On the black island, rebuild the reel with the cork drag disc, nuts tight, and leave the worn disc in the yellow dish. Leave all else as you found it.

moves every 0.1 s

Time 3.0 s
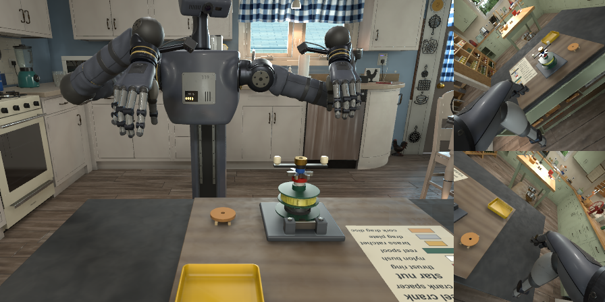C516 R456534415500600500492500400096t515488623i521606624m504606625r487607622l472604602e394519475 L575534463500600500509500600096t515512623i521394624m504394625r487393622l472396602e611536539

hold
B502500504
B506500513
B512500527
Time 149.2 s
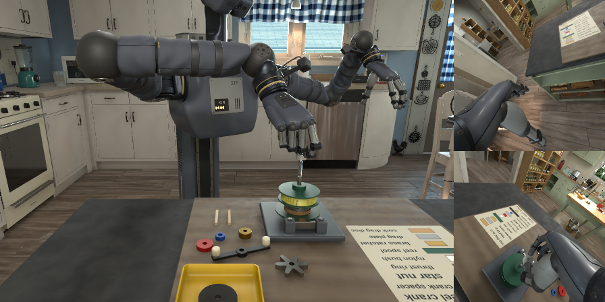C516 R538548399516598506537500407008t518530607i519561609m506545563r490543556l478542551e440499405 L625534501500600500450500586096t515512623i521394624m504394625r487393622l472396602e612537583

R499510500
R500517500
R500522500
R500523500
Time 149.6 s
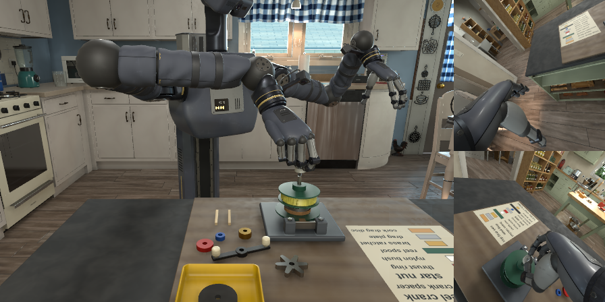C516 R538556399516598506537500407008t518530607i519561609m506545563r490543556l478542551e440502404 L625534501500600500450500586096t515512623i521394624m504394625r487393622l472396602e612537583

R500522500
R500515500
R500507500t499505497i500494497
Rt500502499i500498499
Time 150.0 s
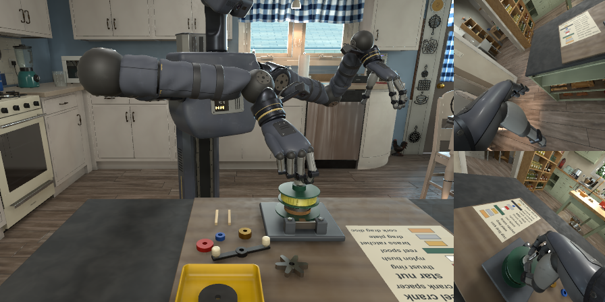C516 R538561399516598506537500407008t518530607i518561609m506545563r490543556l478542551e441506403 L625534501500600500450500586096t515512623i521394624m504394625r487393622l472396602e612537583

Rt500499500i500501500
R499499500t500497500i500502500
Rt500496500i500504500
Rt499494500i499508500m500499504r500499502l500499501
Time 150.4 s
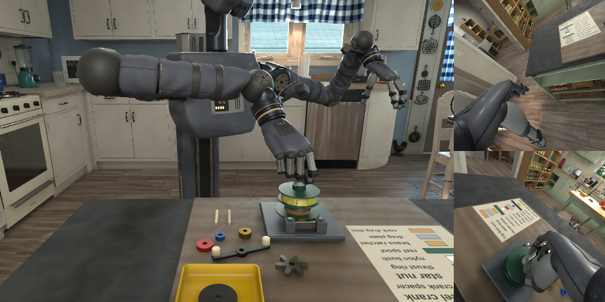C516 R537561399516598506537500407013t518527607i518564609m506545563r490543556l478542551e441506403 L625534501500600500450500586096t515512623i521394624m504394625r487393622l472396602e612537583

Rt499497499i499506499m500498507r500498506l501498505
Rm500498508r500498504l500498504
R500498500t499498499i499503499m500500506r500497504l501498504
R500487500t499494500i499506500m500500504r500498504l501498503e499491501
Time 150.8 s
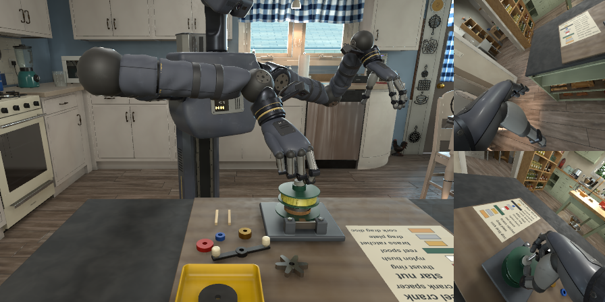C516 R537560399516598507537500407019t517523606i517571608m506543572r490540561l478539556e441506403 L625534500500600500450500586096t515512623i521394624m504394625r487393622l472396602e612537583

R499477500i499505500l501499503e498486502
R496478498500502500500m500500502e495488502
R490486495500504500500r500500502l500500501e492494502
R477497488500506500500l500500501e481498503
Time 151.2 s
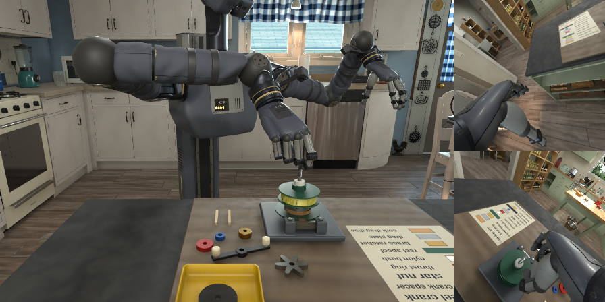C516 R534553397517598506533500406026t516519606i516575608m506543574r490539565l479538558e439501404 L625534501500600500450500586096t515512623i521394624m504394625r487393622l472396602e612537583

R465506482500507500500r500501501
R458512479500507500500r500501501l500501501
R456515478500507500500
R456518479500508500500
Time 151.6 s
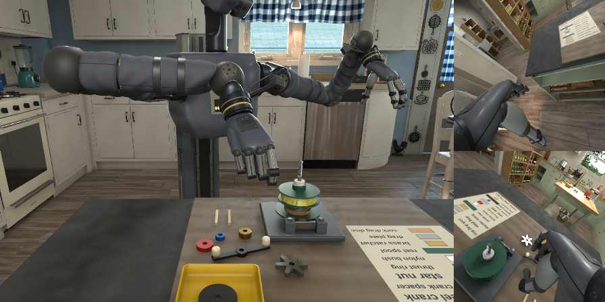C516 R516558388518598504522500403026t516519606i516575608m506543574r490540566l479539559e423505407 L625534500500600500450500586096t515512623i521394624m504394625r487393622l472396602e612537583

R457519479500508501500e465511511
R458521479500508501500e468509512
R459523480500508500500e468510514
R462527481500507500500e473513513
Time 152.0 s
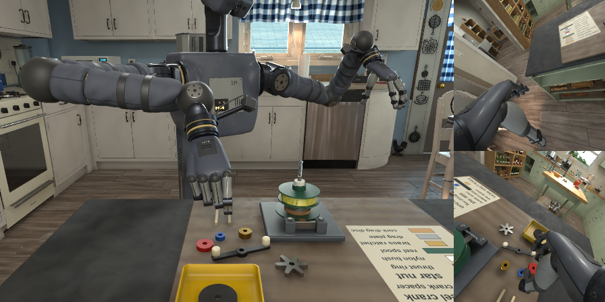C516 R498568379517598502510500401026t516519606i516575608m506543574r490540566l479539559e408510412 L625534501500600500450500586096t515512623i521394624m504394625r487393622l472396602e612537583

R467528483500507500500e479512511
R479524489500508500500
R490518495500508500500
R497510498
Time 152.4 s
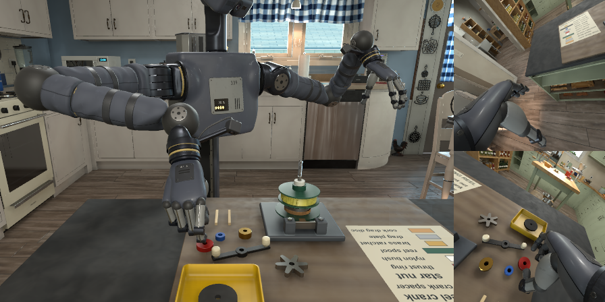C516 R490577375518598500500500400026t516519606i516575608m506543574r490540566l479539559e403514415 L625534501500600500450500586096t515512623i521394624m504394625r487393622l472396602e612537583

R499505500
hold
hold
hold
hold
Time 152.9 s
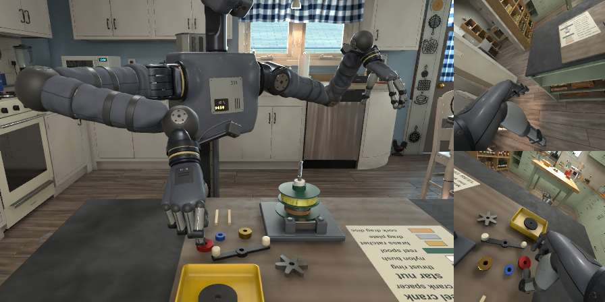C516 R489578375518598500500500400026t516519606i516575608m506543574r490540566l479539559e403515415 L625534501500600500450500586096t515512623i521394624m504394625r487393622l472396602e612537583

R500510500
R500519500t500504500i500496500
R500516500t501505500i501495500
Ri501495500
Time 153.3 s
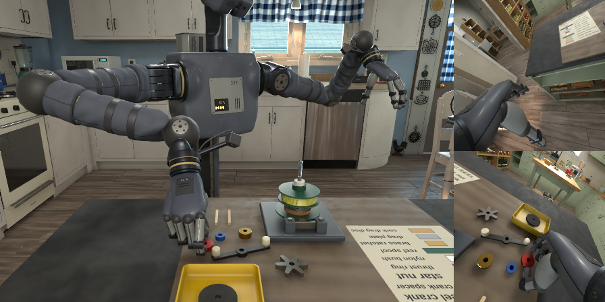C516 R489584374518598500500500400021t516521606i517572608m506543574r490540566l479539559e403517414 L625534500500600500450500586096t515512623i521394624m504394625r487393622l472396602e612537583

Ri501495500
Rt500501500i500495500
Rt500502500i500495500
R500499500t500503500i500495500
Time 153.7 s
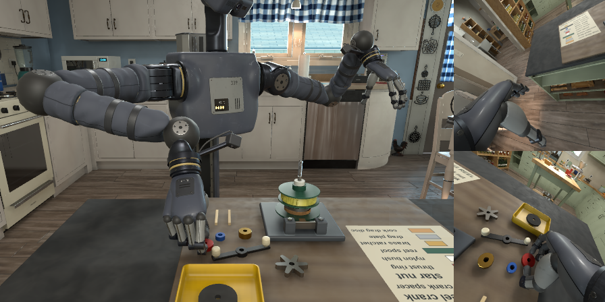C516 R490584375518598500500500400016t517524606i517566608m506543574r490540566l479539559e403517414 L625534501500600500450500586096t515512623i521394624m504394625r487393622l472396602e612537583

Rt500501500i500499500
Rt500502499i501498499m500500499
Rt500504498i501495497m500500497r500500497l500500498
Rt500506498i501493497l501500497
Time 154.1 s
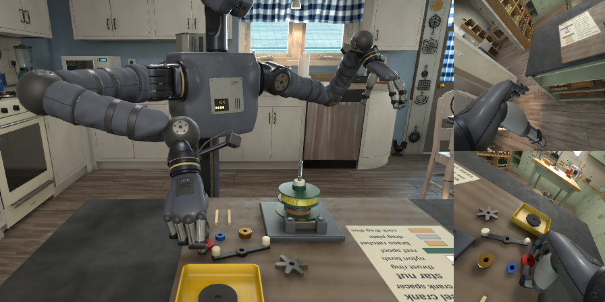C516 R490583375518598500500500400015t517525607i518566608m506543573r490540565l478539559e403517414 L625534501500600500450500586096t515512623i521394624m504394625r487393622l472396602e612537583

R500498500t500505498m500500497r500500497
R500491500t500506497i502491496m500500497r500500497l501501497
R501481501500498500500m500500497r500500497
R505468503500496500500m500500497r500500497l500500498
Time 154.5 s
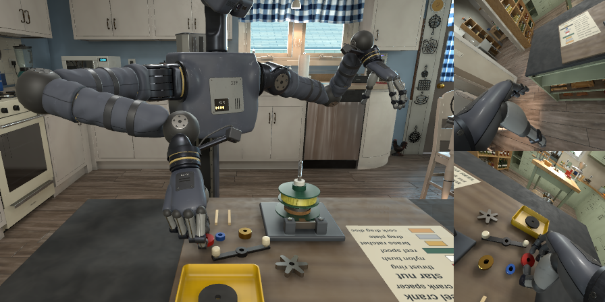C516 R490579375518598500501500400015t518525607i518566608m506544569r490540561l479540555e403515415 L625534500500600500450500586096t515512623i521394624m504394625r487393622l472396602e612537583

R511456505500494500500m500500497r500500497l500500498e502484500
R518453509500493501500e509481496
R525456513500493501500m500500497r500501498l500501498e515482493
R532462516500493500500e522484490
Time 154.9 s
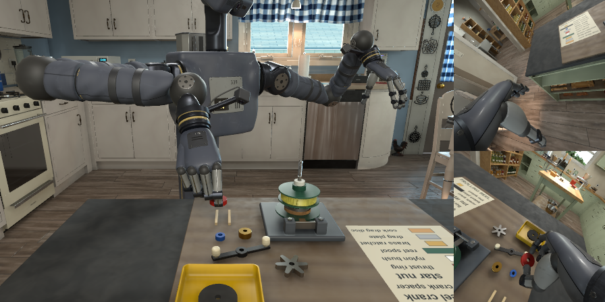C516 R497560378517599502510500401015t518525607i518566608m506544566r491540558l479540553e406508413 L625534501500600500450500586096t515512623i521394624m504394625r487393622l472396602e612537583

R536466518500493500500e527483489
R540471520500493500500t499506497m500501498r499501499l500501499e532483488
R542476521500493500500e536484489
R544482522500493500500e539485490
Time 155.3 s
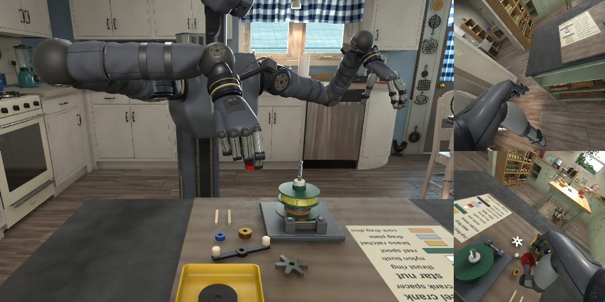C516 R514547387517599503521500402015t518525607i518566608m506544563r490542557l478541552e420501408 L625534501500600500450500586096t515512623i521394624m504394625r487393622l472396602e612537583

R545486523501493500500r500501499e542486492
R545492523501493499500e541489494
R541499521500493499500
R528506514500493500500
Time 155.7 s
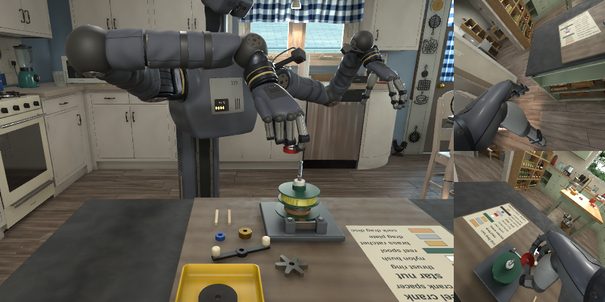C516 R534543397516599506531500405015t518525607i518566608m506545563r490542556l478542551e437496405 L625534501500600500450500586096t515512623i521394624m504394625r487393622l472396602e612537583

R514509507500494500500
R505507503500496499500
R502503501
R501501500
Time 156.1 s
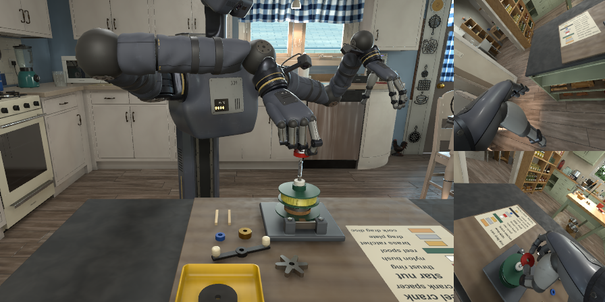C516 R538546399516598507537500407015t518525607i518566608m506545563r490542556l478542551e441498405 L625534500500600500450500586096t515512623i521394624m504394625r487393622l472396602e612537583

hold
hold
R499500500
hold
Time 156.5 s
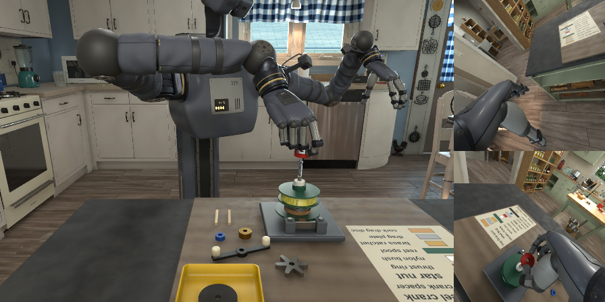C516 R538546399516598507537500407015t518525607i518566608m506545563r490542556l478542551e441498405 L625534501500600500450500586096t515512623i521394624m504394625r487393622l472396602e612537583

hold
R499503500
R499506499
R499508499
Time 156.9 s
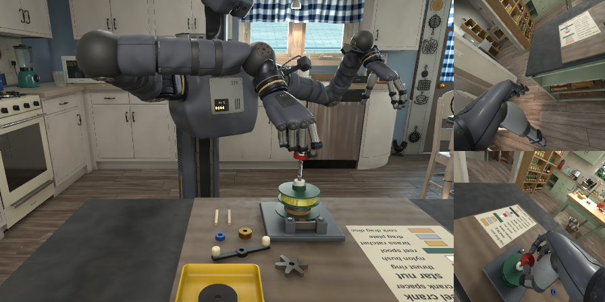C516 R538548399516598507537500407015t518525607i518566608m506545563r490542556l478542551e440499405 L625534501500600500450500586096t515512623i521394624m504394625r487393622l472396602e612537583

R499511500
R500522500
R500530500
R500523500
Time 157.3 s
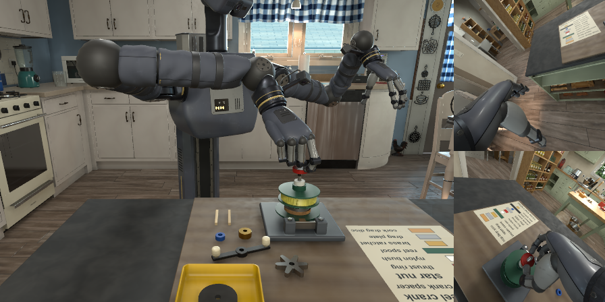C516 R538557399516598507537500407015t518525607i518566608m506545563r490542556l478542551e441503404 L625534501500600500450500586096t515512623i521394624m504394625r487393622l472396602e612537583

R500510500t499505498i501494497
Rt500502499i500498499
R499499500t500499500i500501500
Rt500497500i500502500
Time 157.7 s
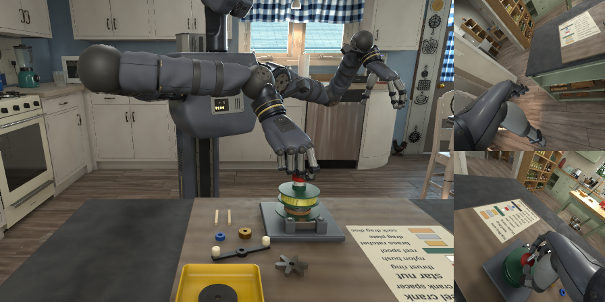C516 R538559399516598507537500407015t518525607i518566608m506545563r490542556l478542551e441505403 L625534501500600500450500586096t515512623i521394624m504394625r487393622l472396602e612537583

R500499500t500496501i500504500
Rt499494500i499508500m500499504r500499502l500499502
Rt499497499i499506499m500500506r500499504l500499503
Rm500500506
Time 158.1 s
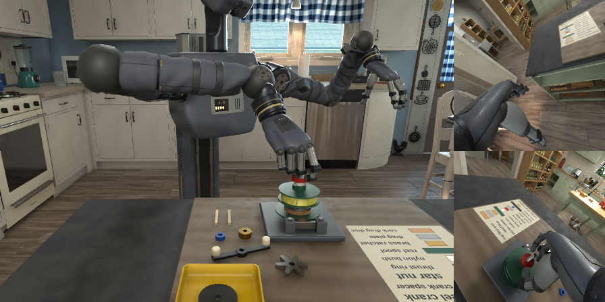C516 R538559399516598507537500407024t517520607i517573608m506544566r490541558l478541553e441505403 L625534501500600500450500586096t515512623i521394624m504394625r487393622l472396602e612537583

R500497500t499499499i499502499m500500506r500499506l501499505
R500485500m500499505e500488502
R499474498500501501500r500499505l501499504
R497472491499504502500m500500502r500500502l500500502
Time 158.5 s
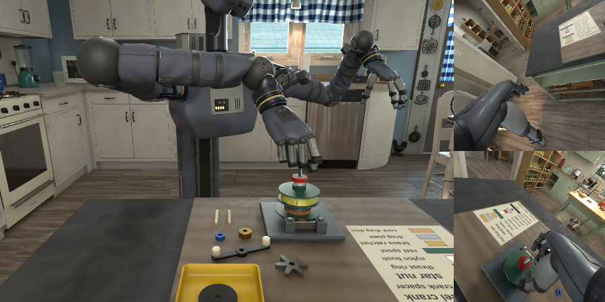C516 R537553398516599506536500407026t516519606i516575607m506543573r490540564l479540558e441501404 L625534500500600500450500586096t515512623i521394624m504394625r487393622l472396602e612537583

R495477481499506503500r500500502l500500501
R491490466499507504500
R487503454499508504500
R485516451500508503500
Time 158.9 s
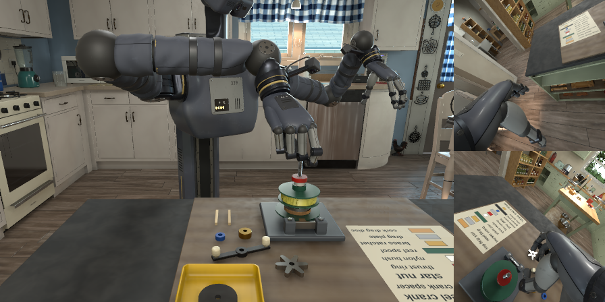C516 R534548385511599504526501404026t516519606i516575607m506544574r490540566l479540559e440499405 L625534501500600500450500586096t515512623i521394624m504394625r487393622l472396602e612537583

R486524453499508503500e500510498
R488531457499508504500e504510498
R490536463499508504500
R492543470498508504500
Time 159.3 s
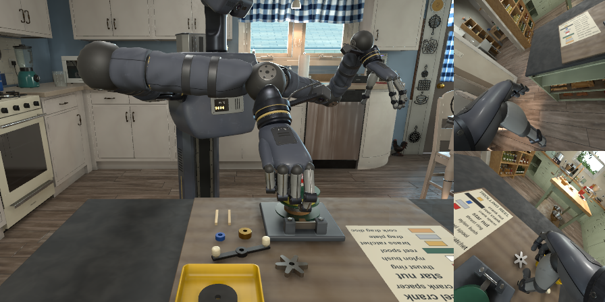C516 R528561366506600503515502401026t516519606i516575607m506544574r490540566l479540559e441504403 L625534501500600500450500586096t515512623i521394624m504394625r487393622l472396602e612537583

R493545477498508503500
R496536487499508503500
R499523495499507503500
R501512500499504502500
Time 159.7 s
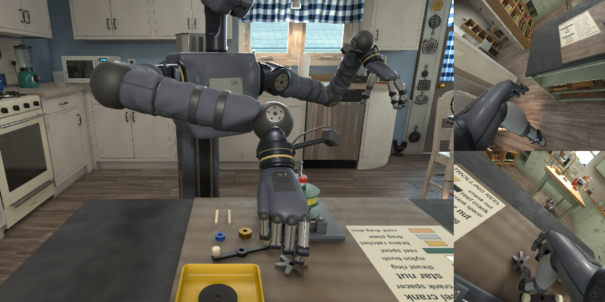C516 R526577359501600501503501400026t516519606i516575607m506544574r490540566l479540559e447512403 L625534500500600500450500586096t515512623i521394624m504394625r487393622l472396602e612537583

R500505500499502501500
hold
hold
hold
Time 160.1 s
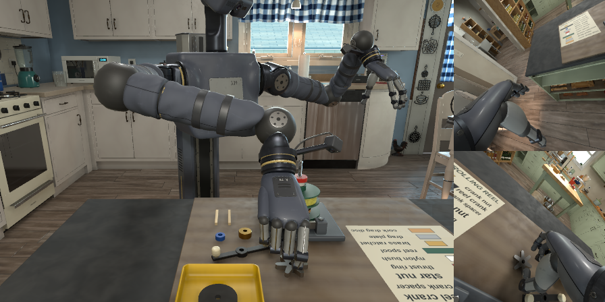C516 R526578359500600500501500400026t516519606i516575607m506544574r490540566l479540559e448513403 L625534500500600500450500586096t515512623i521394624m504394625r487393622l472396602e612537583

hold
R500507501e501501500
R500515501e503503500
R500516500
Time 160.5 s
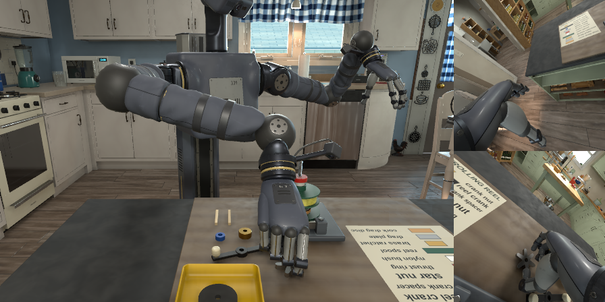C516 R526582359500600500501500400026t516519606i516575607m506544574r490540566l479540559e449513403 L625534501500600500450500586096t515512623i521394624m504394625r487393622l472396602e612537583

R500513500t500503500i500496500
R500508500t500504500i500495500
hold
Ri501495500
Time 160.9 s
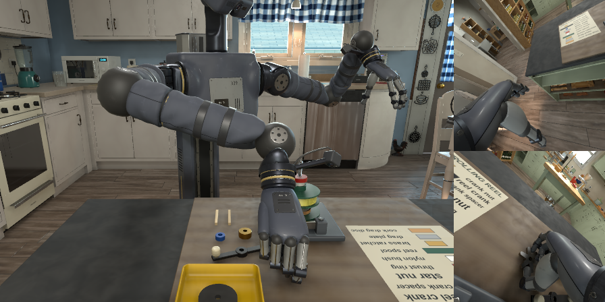C516 R526585359500600500501500400020t516522606i517571607m506544574r490540566l479540559e449515403 L625534501500600500450500586096t515512623i521394624m504394625r487393622l472396602e612537583

R500500500t501502500i501495500
hold
Rt500502500i500495500
Ri500498499r500500499
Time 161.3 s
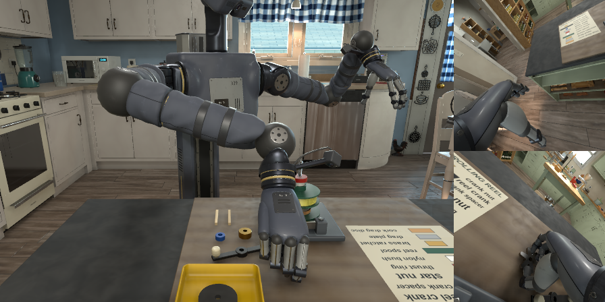C516 R526585359500600500501500400017t517523606i517566608m506544574r490540566l479540559e449515403 L625534501500600500450500586096t515512623i521394624m504394625r487393622l472396602e612537583

Rt500506498i501495497m500500497r500500497l500500498
R499499500t501509497i502492496
R499492500t501508497m500500497r500500497l501500497
R500481501500499500500t501509497i501490497m500500497r500500497
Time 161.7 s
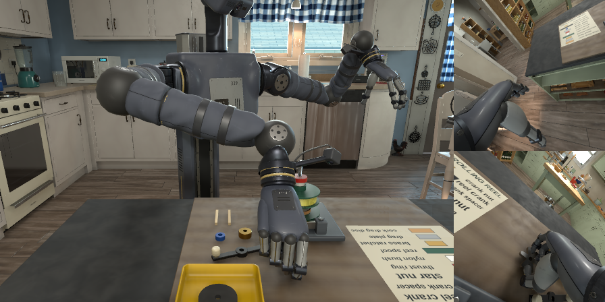C516 R526583359500600500502500400015t517525606i518567607m506544571r490540563l479540556e449515403 L625534500500600500450500586096t515512623i521394624m504394625r487393622l472396602e612537583

R502466506500496500500m500500497r500500497l501501498
R504455512500493500500m500500497r500500497l500500498e493478501
R506454521500493500500e494476502
R508457529500492500500m500500497r500500497l500500498e494477503
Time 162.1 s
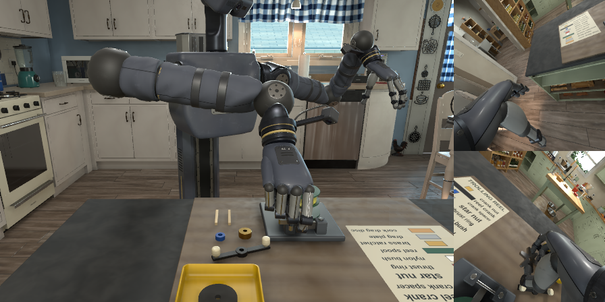C516 R528564366500600500511500401014t517526607i517566608m506544567r490540560l479540554e446506403 L625534501500600500450500586096t515512623i521394624m504394625r487393622l472396602e612537583

R509462535500492500500e498480503
R511465538501492500500e500482503
R512470541501492500500m500501498r500501498l500501498e504481504
R513474544500492500500e507484504
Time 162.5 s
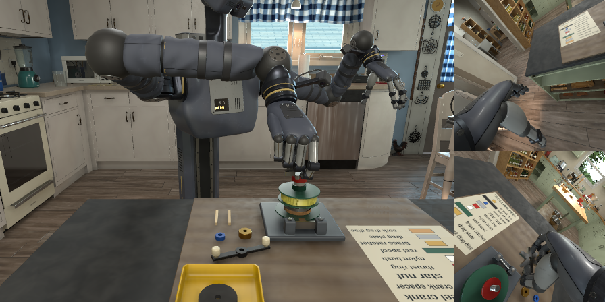C516 R533550383500600500523500403015t517526607i517567608m506544564r490540557l478541552e445498405 L625534500500600500450500586096t515512623i521394624m504394625r487393622l472396602e612537583

R513482544500492500500e509488503
R512490541501492501500i502490495m500501499r499502499l500501499
R508498528501492500500
R503505513500493500500
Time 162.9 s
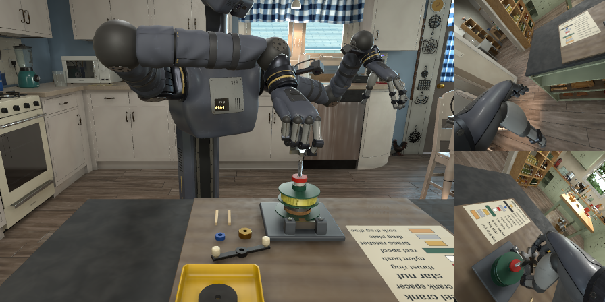C516 R537547398500600500535500406015t517526607i517566608m506545563r490542556l478542551e449494406 L625534501500600500450500586096t515512623i521394624m504394625r487393622l472396602e612537583

R501506505500496500500
R500504502
hold
R500500500501500500500
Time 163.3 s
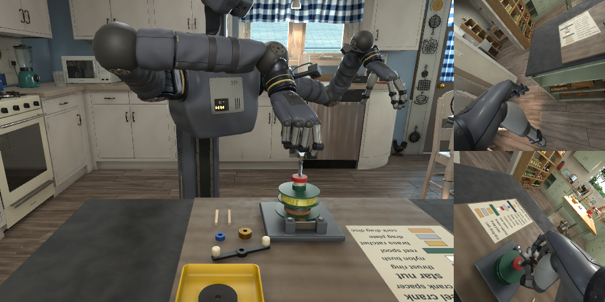C516 R537548399500600500537500407015t517526607i518566608m506546563r490542556l478542551e449495405 L625534501500600500450500586096t515512623i521394624m504394625r487393622l472396602e612537583

R500500500
hold
R500501500
R500505500
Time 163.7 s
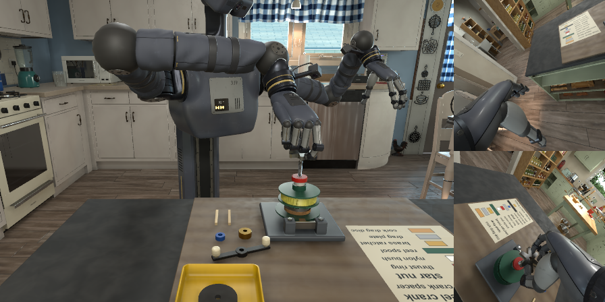C516 R537549399500600500537500407015t517526607i518566608m506546563r490542556l478542551e448495405 L625534501500600500450500586096t515512623i521394624m504394625r487393622l472396602e612537583

R500511500
R500518500
R500522500
R500516500
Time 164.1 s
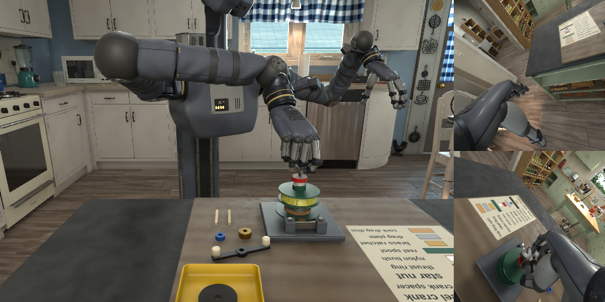C516 R537557399500600500537501407015t517526607i518566608m506546563r490542556l478542551e449499404 L625534500500600500450500586096t515512623i521394624m504394625r487393622l472396602e612537583

R500508500t501506498i501492497
Rt500502499i500497499
Rt500499500i500501500
R500500500t500498500i500502500
R501501500t500496500i500503500
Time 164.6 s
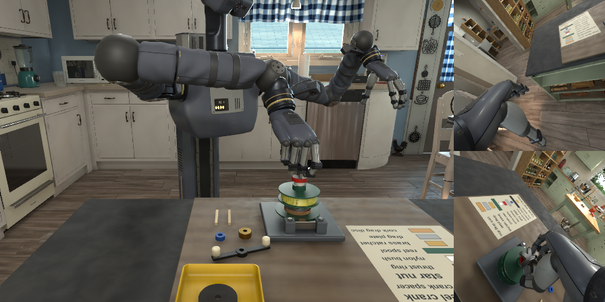C516 R537558399500600500537500407017t517524607i517568608m506546563r490542556l478542551e449500404 L625534501500600500450500586096t515512623i521394624m504394625r487393622l472396602e612537583

R501501499t499495500i500504500
R501501498t497488503i498513502m500499505r500500503l500498504
R501500497t498486510i498518512m500498507r500499504l500499503
R501499497t499489512i499512512m500499508r500498507l501498506
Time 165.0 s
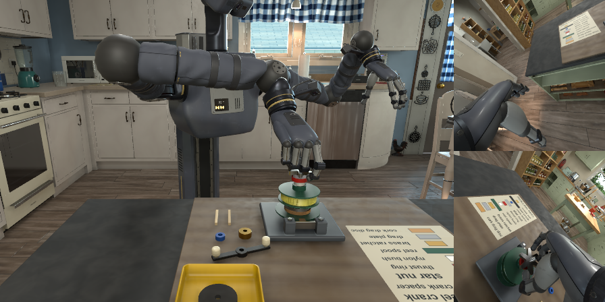C516 R538558398500600500537500407030t515516609i516577610m506545565r490542558l478541553e449500404 L625534501500600500450500586096t515512623i521394624m504394625r487393622l472396602e612537583

R501498498i500507508m500500507r500500504l501500503
R501496498t499499503i500501502m500500504r500500504l500500503
R501494497t500499501r500500502l500500502e500495501
R501494497m500500501r500500502e500495501
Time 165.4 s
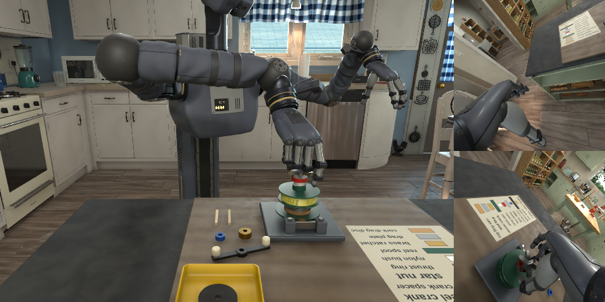C516 R538556397500600500537500407043t514508620i515588621m506544574r490541564l478540557e450499404 L625534501500600500450500586096t515512623i521394624m504394625r487393622l472396602e612537583

R501495497r500500502e501496501
R503496497l501500501
R514498497r500499501
R524500496
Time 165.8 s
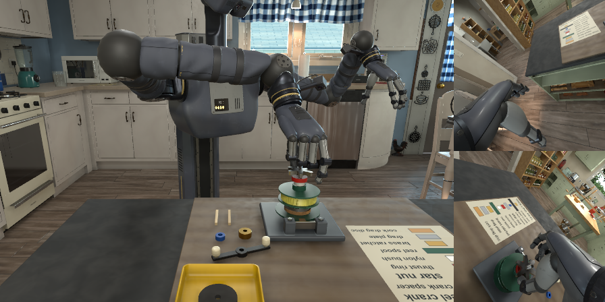C516 R541555396500600500537500407045t514506620i515587621m506544574r490541566l479540559e452498405 L625534501500600500450500586096t515512623i521394624m504394625r487393622l472396602e612537583

R523500486l500499501
R515500475t502501500
R499500471
R483501475e483500498
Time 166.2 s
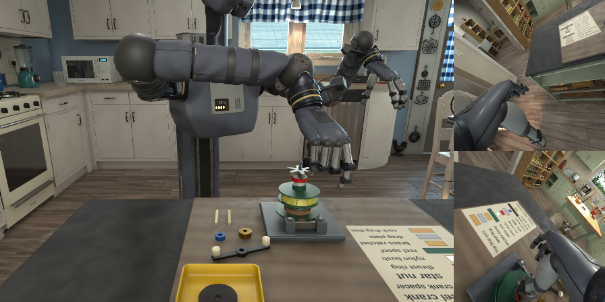C516 R547555387500600501537501407045t516506620i515587621m506544574r490540566l479539560e457500405 L625534501500600500450500586096t515512623i521394624m504394625r487393622l472396602e612537583

R473500487
R470500501
R476501515t498500500
R486501525t497498500
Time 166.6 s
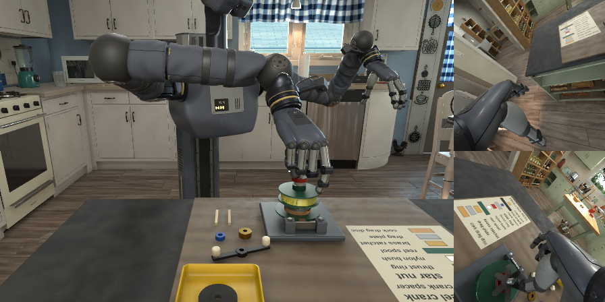C516 R536555386500600500537500407042t516509620i515587621m506544574r490540566l479539560e446500404 L625534500500600500450500586096t515512623i521394624m504394625r487393622l472396602e612537583

R501500528
R515500525t499497500
R526500514e528496502
R530500501t502497500e530497503
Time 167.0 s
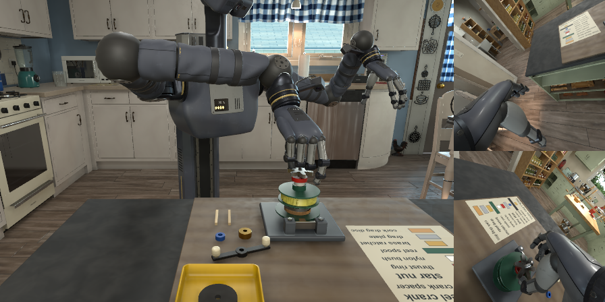C516 R541555396500600500537500407045t512506620i515587621m506544574r490540566l479539560e452499404 L625534501500600500450500586096t515512623i521394624m504394625r487393622l472396602e612537583

R524500485e521501502
R514500474t503500500e510502501
R498500471e496503499
R484500475t501502500
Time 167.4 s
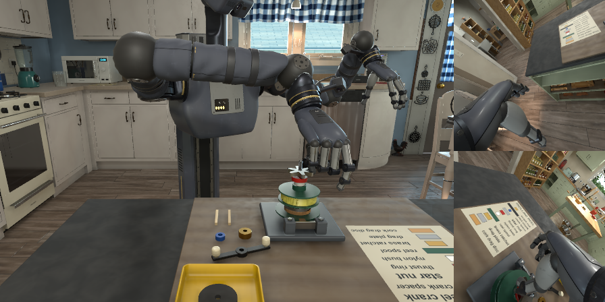C516 R547555387500600501537501407047t517504620i515587621m506544574r490540566l479539560e457500405 L625534501500600500450500586096t515512623i521394624m504394625r487393622l472396602e612537583

R474500486t499503500
R470500500t497503499
R475501515t496501499
R485501526t496500499
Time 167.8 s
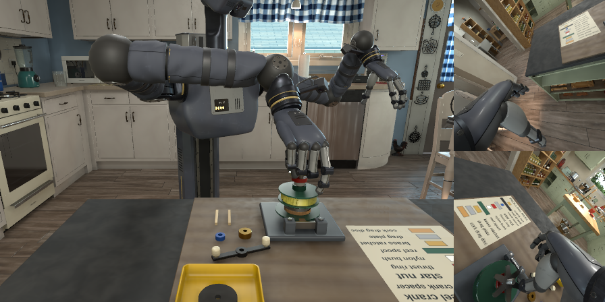C516 R536555386500600500537500407042t516509619i515587621m506544574r490540566l479539560e446500404 L625534500500600500450500586096t515512623i521394624m504394625r487393622l472396602e612537583

R501500529e505495501
R516500525e519495501
R526500514e528497502
R529501500e528501502
